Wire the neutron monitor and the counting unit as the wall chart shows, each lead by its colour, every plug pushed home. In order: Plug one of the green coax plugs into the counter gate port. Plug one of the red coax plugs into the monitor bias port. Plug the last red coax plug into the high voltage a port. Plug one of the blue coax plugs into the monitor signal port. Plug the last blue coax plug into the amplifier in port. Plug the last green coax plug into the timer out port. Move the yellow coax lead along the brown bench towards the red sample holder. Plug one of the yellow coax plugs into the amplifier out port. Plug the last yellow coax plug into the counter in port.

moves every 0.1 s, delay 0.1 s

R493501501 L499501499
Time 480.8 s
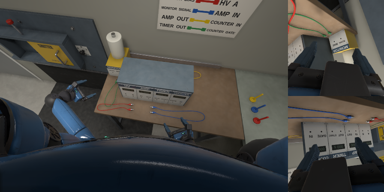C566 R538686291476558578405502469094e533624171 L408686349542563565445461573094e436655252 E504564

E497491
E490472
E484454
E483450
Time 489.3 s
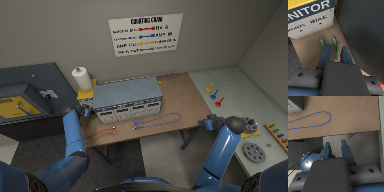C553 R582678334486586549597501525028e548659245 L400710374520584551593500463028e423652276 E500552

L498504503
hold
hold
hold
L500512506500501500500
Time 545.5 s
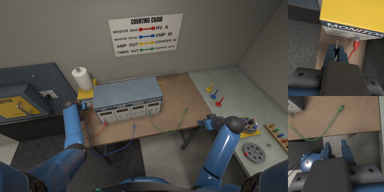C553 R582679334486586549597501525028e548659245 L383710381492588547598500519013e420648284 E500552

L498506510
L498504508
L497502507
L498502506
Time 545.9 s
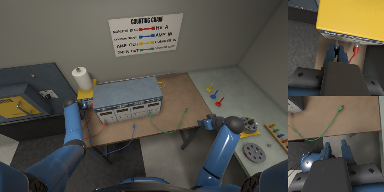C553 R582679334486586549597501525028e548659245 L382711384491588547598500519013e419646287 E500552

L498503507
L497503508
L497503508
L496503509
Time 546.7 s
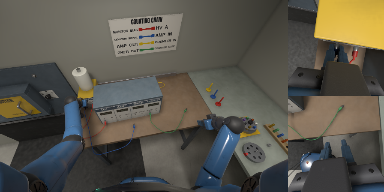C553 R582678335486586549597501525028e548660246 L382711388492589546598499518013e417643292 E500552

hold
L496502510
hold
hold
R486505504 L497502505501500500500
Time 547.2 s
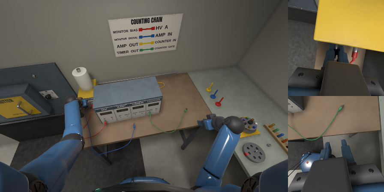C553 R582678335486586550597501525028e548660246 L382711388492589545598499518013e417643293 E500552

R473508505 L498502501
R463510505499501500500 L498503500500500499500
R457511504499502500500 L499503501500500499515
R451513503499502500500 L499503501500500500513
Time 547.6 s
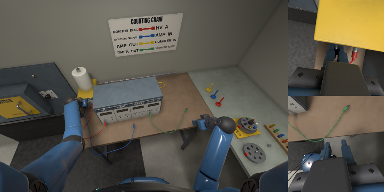C553 R568682335487586549597501524028e545659238 L382711387493589545598499518013e417643291 E500552

R448514504 L499501500
R447514505500501499500 L500494496
R446514504499502500500 L501485491
R446514504499502500500 L501482488500501500500
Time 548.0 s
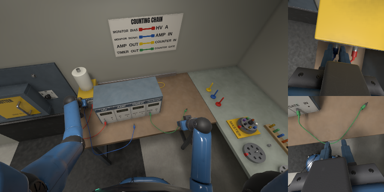C553 R545688337489587548598500521028e547659233 L383707385492589546598499518026e419646287 E500552

R447514505 L501485485
R447514505499501501500 L502494481500502500500
R446514505499502501500 L502502477501504500500
R446514506499502500500 L503503470501505500500
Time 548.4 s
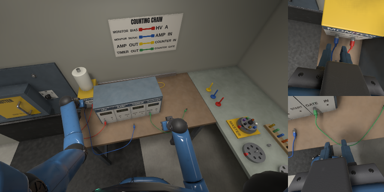C553 R522694339491587548598500518028e549659238 L384702376494588547599499515026e422651279 E500552

R446514506499502500500 L504500464501506500500
R446514505 L504498460501506500500
R447513504499501500500 L505498459501506500500
R448511505499502500500 L504499463501506500500
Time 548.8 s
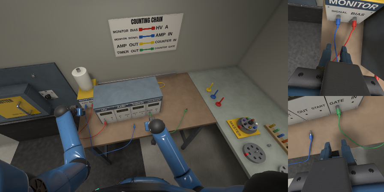C553 R499699341493588547599500516028e544659249 L386701358498587549600499506026e428657263 E500552

R450510505499502500500 L503500469501505500500
R458513505 L502502476501504500500
R468517504 L501502483500503500500
R481520502499500501500 L500502491500502500500
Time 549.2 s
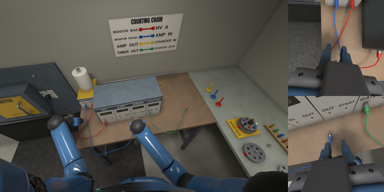C553 R482703342494588547599499514028e535658257 L388700347500586550600500500026e432659254 E500552

R492520501
R498513501 L499502501
R499506501500500500500
hold
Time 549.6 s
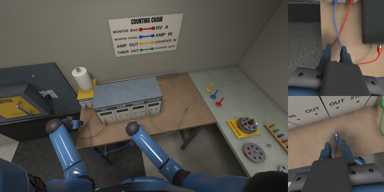C553 R479709342493588546599500513028e534657258 L388700345501586550600500499026e432659253 E500552

hold
R498511506500501500500
R498521511500502500500
R498524512500503500500
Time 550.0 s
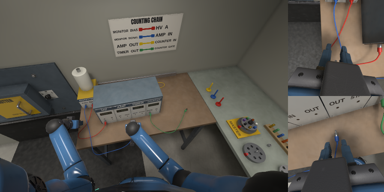C553 R478712344494588546599500512028e533657260 L388700345501586550600500499026e433659254 E500552

R499522511
R499518509500502499500
R499513507
R498507504
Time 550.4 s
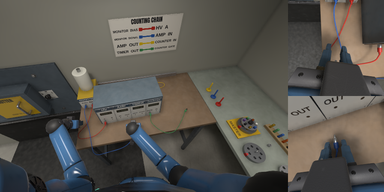C553 R478721348496588547600499509028e530656263 L388700345501586550600500499026e433659253 E500552

hold
hold
R499502501500500500472
hold
hold
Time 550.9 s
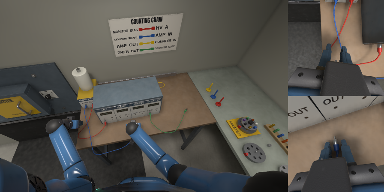C553 R478721348496588547600500509028e530656263 L388700345501586550600500499026e433659254 E500552

hold
hold
hold
hold
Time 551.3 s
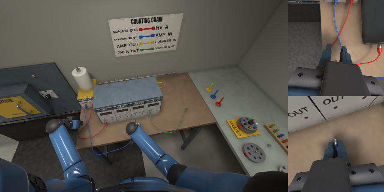C553 R478722348496588547600499509012e530656263 L388700345501586550600500499026e433659254 E500552

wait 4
R498503501
hold
hold
hold
R499494501
R499485501
R498480502
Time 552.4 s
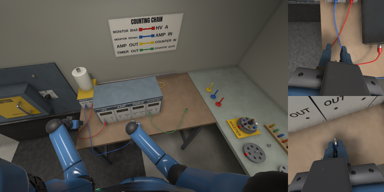C553 R478717348496588547600500509012e531656263 L388700345501586550600500499026e433659253 E500552

R495481501
R488489498500498500500
R481498497500497500500
R474498495500496500500
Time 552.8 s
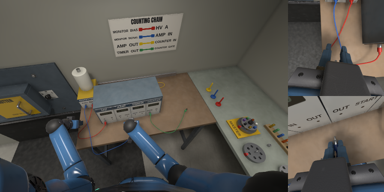C553 R474712347495588547599500511012e529655263 L388700345501586550600500499026e432659254 E500552

R469494494500495500500
R469493494499495500500
R472494495499495500500
R478495499500496501500
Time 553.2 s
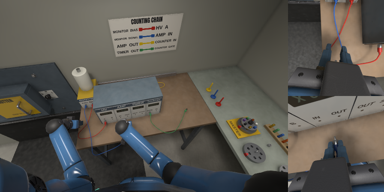C553 R461709344492588546598500518012e523653265 L388700345501586550600500499026e433659254 E500552

R484498503500497501500
R489500510
R494501515
R497501512
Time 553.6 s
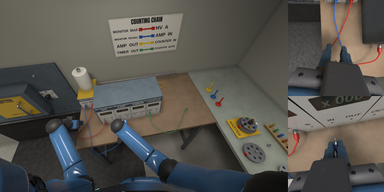C553 R457708348490588546598500521012e519651269 L388700345501586550600500499026e433659254 E500552

R498502505
hold
hold
hold
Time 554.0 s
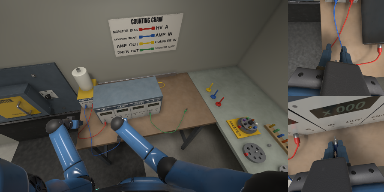C553 R456708348490588546598501521012e519651269 L388700345501586550600500499026e433659254 E500552

hold
R497506506
R495509510
R495509511500501499500
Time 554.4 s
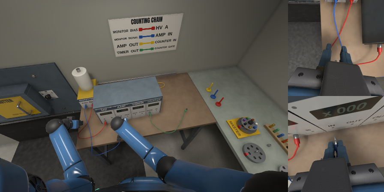C553 R456710351490588546598500521012e518650271 L388700345501586550600500499026e433659254 E500552

R496508510
R497506509
R498504507
R498501507
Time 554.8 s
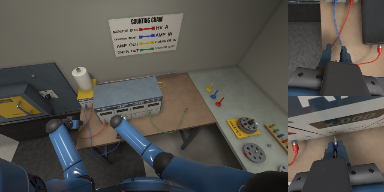C553 R455711354491588546598500520012e516648274 L388700345501586550600500499026e433659253 E500552

R498501506
R497502506
R497503507
R497503507
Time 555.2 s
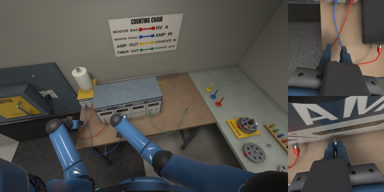C553 R454711356491588546598500520012e514647276 L388700346501586550600500499026e433659254 E500552

R497502508
R497502509
R497502510
R497502511
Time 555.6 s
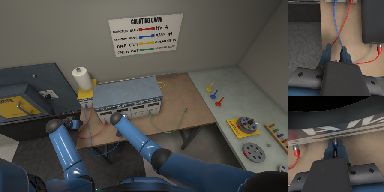C553 R454711357491589545598500520012e513646278 L388700346501586551600500499026e432659254 E500552

R497502512
R497502510
hold
hold
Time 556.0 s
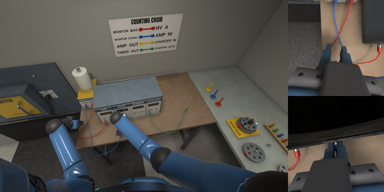C553 R454711358491589545598500521012e513646279 L388700346501586551600500499026e432659254 E500552

R498502505501500500500
R498502501500500500500
hold
R498502501500500500514
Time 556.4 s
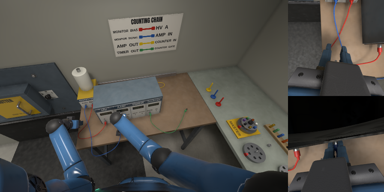C553 R454711357491589545598500521012e513646277 L388700345501586550600500499026e433659253 E500552

hold
hold
hold
hold
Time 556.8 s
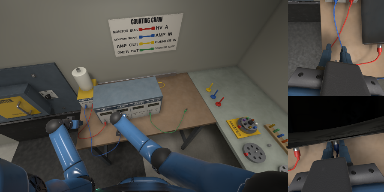C553 R454711357491589545598500521026e513646277 L388700345501586550600500499026e433659254 E500552

R499503501
R499501500
R500492496
R502483492
R508482491499502499500
